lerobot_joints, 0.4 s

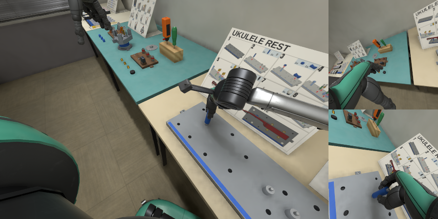R joints 83 27 -83 114 -138 87 -102, 466 30 94, -1 1 -100, 99 13 0, 13, tips 15 32 124, 24 59 125, 6 59 125, -10 42 56, -22 42 51. L joints 4 90 36 109 89 -85 19, 448 419 325, 0 -1 -100, -100 0 0, 96, tips 15 12 123, 21 -106 124, 4 -106 125, -13 -107 122, -28 -104 102. Torso joints 238. Base. Head 25 42. Camera 132 35 464, 58 31 -75, 41 -91 -6
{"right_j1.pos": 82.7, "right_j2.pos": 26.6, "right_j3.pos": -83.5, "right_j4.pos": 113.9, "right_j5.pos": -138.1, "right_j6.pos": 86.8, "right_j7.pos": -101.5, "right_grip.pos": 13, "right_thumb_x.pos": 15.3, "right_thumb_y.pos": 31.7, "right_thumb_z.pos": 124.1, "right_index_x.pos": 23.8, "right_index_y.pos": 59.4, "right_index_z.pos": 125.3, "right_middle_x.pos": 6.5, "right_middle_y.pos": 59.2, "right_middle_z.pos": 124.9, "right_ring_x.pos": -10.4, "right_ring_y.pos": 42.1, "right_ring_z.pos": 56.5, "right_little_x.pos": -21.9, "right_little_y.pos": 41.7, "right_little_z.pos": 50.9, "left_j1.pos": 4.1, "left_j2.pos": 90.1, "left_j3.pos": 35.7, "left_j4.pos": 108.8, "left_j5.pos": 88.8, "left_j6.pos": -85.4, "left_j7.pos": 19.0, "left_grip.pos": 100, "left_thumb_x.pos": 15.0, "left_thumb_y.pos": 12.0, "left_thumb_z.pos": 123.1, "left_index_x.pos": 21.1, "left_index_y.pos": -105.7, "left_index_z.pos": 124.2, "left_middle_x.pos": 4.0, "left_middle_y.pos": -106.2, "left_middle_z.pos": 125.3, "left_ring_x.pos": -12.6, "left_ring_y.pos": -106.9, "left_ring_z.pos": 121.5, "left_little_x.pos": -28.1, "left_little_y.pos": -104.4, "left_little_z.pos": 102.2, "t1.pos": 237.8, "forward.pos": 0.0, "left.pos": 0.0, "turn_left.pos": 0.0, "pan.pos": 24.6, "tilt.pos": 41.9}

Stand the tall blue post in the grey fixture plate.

{"right_j1.pos": 82.1, "right_j2.pos": 26.5, "right_j3.pos": -84.4, "right_j4.pos": 113.6, "right_j5.pos": -139.1, "right_j6.pos": 86.1, "right_j7.pos": -101.2, "right_grip.pos": 0, "right_thumb_x.pos": 16.3, "right_thumb_y.pos": 42.4, "right_thumb_z.pos": 121.1, "right_index_x.pos": 22.7, "right_index_y.pos": 54.2, "right_index_z.pos": 123.8, "right_middle_x.pos": 6.0, "right_middle_y.pos": 54.9, "right_middle_z.pos": 123.3, "right_ring_x.pos": -10.2, "right_ring_y.pos": 41.8, "right_ring_z.pos": 56.9, "right_little_x.pos": -21.4, "right_little_y.pos": 41.5, "right_little_z.pos": 50.9, "left_j1.pos": 4.1, "left_j2.pos": 90.1, "left_j3.pos": 35.7, "left_j4.pos": 108.8, "left_j5.pos": 88.8, "left_j6.pos": -85.4, "left_j7.pos": 19.0, "left_grip.pos": 100, "left_thumb_x.pos": 15.0, "left_thumb_y.pos": 12.0, "left_thumb_z.pos": 123.1, "left_index_x.pos": 21.1, "left_index_y.pos": -105.6, "left_index_z.pos": 124.2, "left_middle_x.pos": 4.0, "left_middle_y.pos": -106.2, "left_middle_z.pos": 125.3, "left_ring_x.pos": -12.6, "left_ring_y.pos": -106.9, "left_ring_z.pos": 121.5, "left_little_x.pos": -28.1, "left_little_y.pos": -104.4, "left_little_z.pos": 102.2, "t1.pos": 237.8, "forward.pos": 0.0, "left.pos": 0.0, "turn_left.pos": 0.0, "pan.pos": 24.6, "tilt.pos": 41.9}
